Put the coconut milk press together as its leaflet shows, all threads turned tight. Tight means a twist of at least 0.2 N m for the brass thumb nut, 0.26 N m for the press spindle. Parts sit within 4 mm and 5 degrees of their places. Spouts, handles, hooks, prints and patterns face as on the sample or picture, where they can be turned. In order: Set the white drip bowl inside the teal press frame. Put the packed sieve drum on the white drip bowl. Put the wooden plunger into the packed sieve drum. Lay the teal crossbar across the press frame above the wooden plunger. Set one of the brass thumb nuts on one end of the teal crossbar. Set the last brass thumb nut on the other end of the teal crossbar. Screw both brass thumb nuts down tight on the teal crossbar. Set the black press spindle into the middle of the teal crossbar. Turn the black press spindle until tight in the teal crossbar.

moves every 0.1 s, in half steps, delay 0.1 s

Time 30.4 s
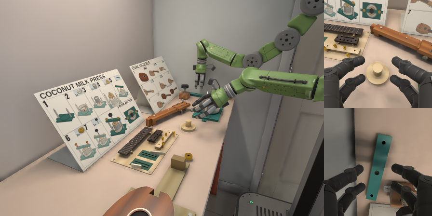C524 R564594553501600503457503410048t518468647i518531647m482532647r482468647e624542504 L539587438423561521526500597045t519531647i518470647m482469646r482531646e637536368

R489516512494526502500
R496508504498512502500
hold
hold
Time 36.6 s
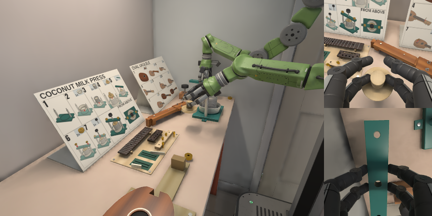C524 R572585546500600500446500416028t518478646i518522646m482522646r482478646e631540499 L530575441423560521526500597017t519517647i518484646m482481647r482519647e633530373

L506496506m500520492r500481493
L511496517500502500500
L516494537500504500500
L521492559500504500500m500521492r500480492
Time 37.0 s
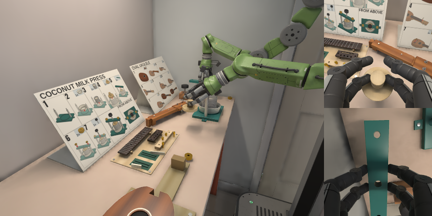C524 R572584546500600500446500416028t518478646i518522646m482522646r482478646e631540499 L532574445423560522527500596017t519517647i518484646m482481647r482519647e632531374

L524490577500506500500
L524488587500508498500m500522492r500479492
L524488591500508498500
L526488591500508500500m500522491
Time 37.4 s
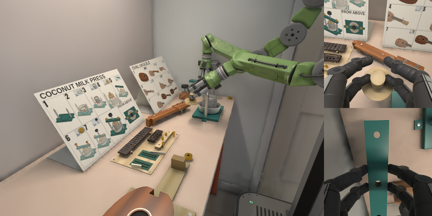C524 R572585546500600500446500416028t518478646i518522646m482522646r482478646e631540499 L536572464424560525532500595017t519517647i518484646m482481647r482519647e625532382

L538488586500508500500r500478491
L548486576500508498500m500523490
L563488561502510498500
L576488544502510500500r500477491
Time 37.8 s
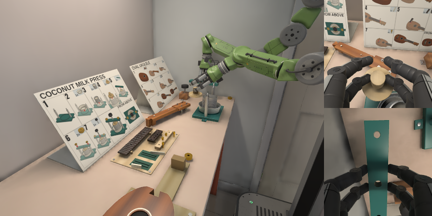C524 R572585546500600500446500416028t518478646i518522646m482522646r482478646e631540499 L547570481426560530537500593017t519517647i518484646m482481647r482519647e622532390

L581490526500508500500m500524490
L578490512500506500500
L558494501500504500500r500476490
L536496498500504498500m500524489
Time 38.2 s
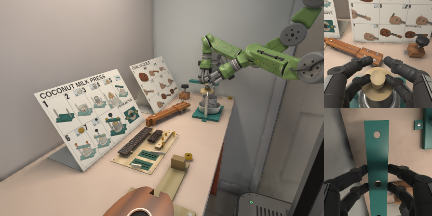C524 R572584546500600500446500416028t518478646i518522646m482522646r482478646e631540499 L562568485427560533541501591017t519517647i518484646m482482647r482519647e624531389

L518498497m500525489r500475490
hold
Lr500475489
Lr500474489
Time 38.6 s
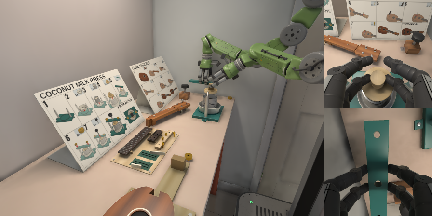C524 R572585546500600500446500416028t518478646i518522646m482522646r482478646e631540499 L565568485428561533542500591017t519517647i518484646m482482647r482519647e624531388

Lm500526488
L502498496
L502502496r500473488
L500512496502500502500
L500522498m500527488
L500530498r500472488
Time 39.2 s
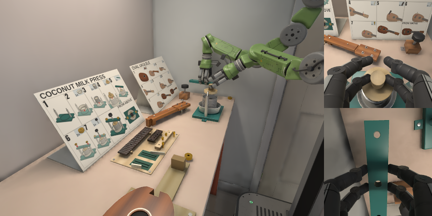C524 R572585546500600500446500416028t518478646i518522646m482522646r482478646e631540499 L564570485427560534542500591017t519517647i518484646m482482647r482519647e624532388

L500534496m500527487
L500528496
L502522496m500528487r500472487
L502518498r500471487
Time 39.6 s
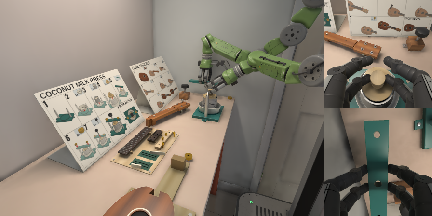C524 R572585546500600500446500416028t518478646i518522646m482522646r482478646e631540499 L564577485427560534542500591017t519517647i518484646m482482647r482519647e624534388

L502516498
L502512496
L502508496m500529486r500470486
hold
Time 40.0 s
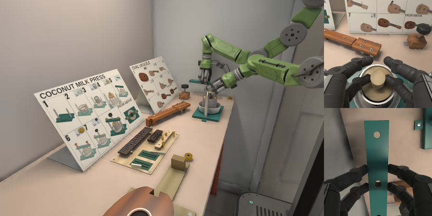C524 R572585546500600500446500416028t518478646i518522646m482522646r482478646e631540499 L564580485427560534542500591017t519517647i518484646m482482647r482519647e624535388

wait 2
Lr500469485
L500500498m500530485
hold
Lr500468485
L500500496
Lm500531485
hold
L500500498r500467484
Lt500505500i500495500m500527486r500472486
Lt500510500i500489500m500520488r500478488
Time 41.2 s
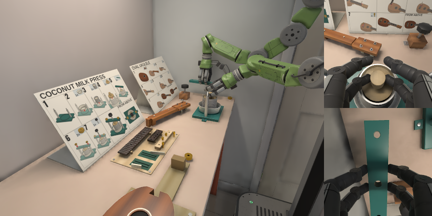C524 R572585546500600500446500416028t518478646i518522646m482522646r482478646e631540499 L564580485427560534542500591017t519517647i518483646m482482647r482518647e624535388

Lt500513500i500487500m500515489r500483489
Li500490500m500513491r500486491
Lm500512493r500489493
Lm500510495r500491495
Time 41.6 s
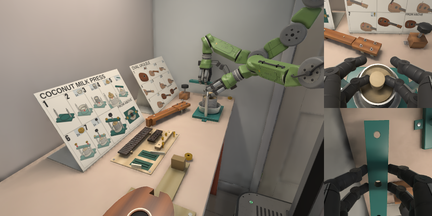C524 R572585546500600500446500416028t518478646i518522646m482522646r482478646e631540499 L564581485427560534542500591044t519530647i518471647m482480643r482518643e624535388

Lm500508496r500493496
Lm500506498r500495498
Lm500504499r500497499
L500498498m500502500r500499500
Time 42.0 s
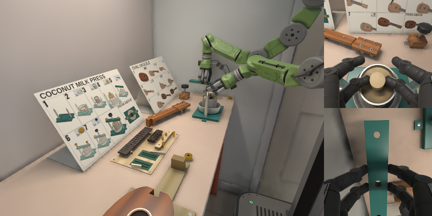C524 R572585546500600500446500416028t518478646i518522646m482522646r482478646e631540499 L564581485427560534542500591046t519531647i518469647m482480642r482519642e624535388

Lm500500501r500501501
Lm500499502r500503502
L500498498m500497502r500504503
Lm500494502r500506502
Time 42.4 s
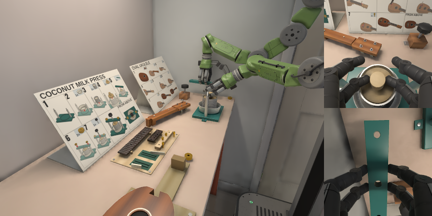C524 R572585546500600500446500416028t518478646i518522646m482522646r482478646e631540499 L564581485427560534542500591046t519531647i518469647m482478644r482522644e624535388

Lm500492502r500507502
Lr500506501
Lm500496501
Lr500502500
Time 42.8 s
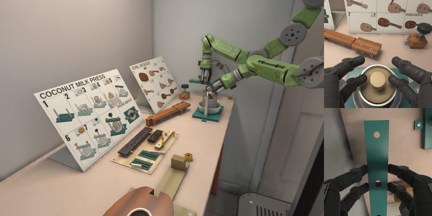C524 R572585546500600500446500416028t518478646i518522646m482522646r482478646e631540499 L564581485427560534542500591046t519531647i518469647m482471646r482529646e624535388

hold
Lm500499500r500501500
hold
L502496496
L506492494
L514482493
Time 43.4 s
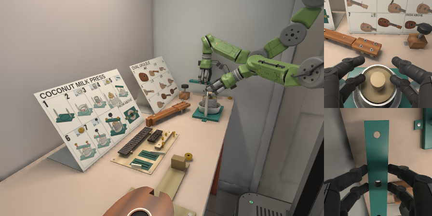C524 R572585546500600500446500416028t518478646i518522646m482522646r482478646e631540499 L564580485427560534542500591046t519531647i518469647m482469647r482530646e624535388

L525468487
R502492494500496500500 L531454481
R501484488500488500500 L525444479502496496500
R499470476500478500500 L503446478504492492500
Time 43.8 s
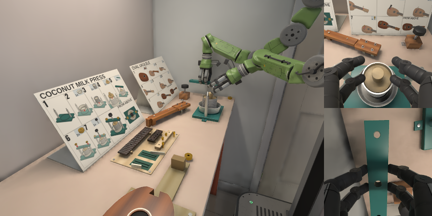C524 R572583545500600500449500414028t518478646i518522646m482522646r482478646e631540499 L570571482428560534542499591046t519531647i518469647m482469647r482531646e625532384

R498452462500460500500 L467462482507488486500
R497440446500444500500 L435476487511484480500t500496500i500504500m500505500r500496500
R493432430500434500500 L410486488513480477500t500495500i500505500r500495500
R494434418500428500500 L399496483513478475500t500495500i500505500m500505500r500495500
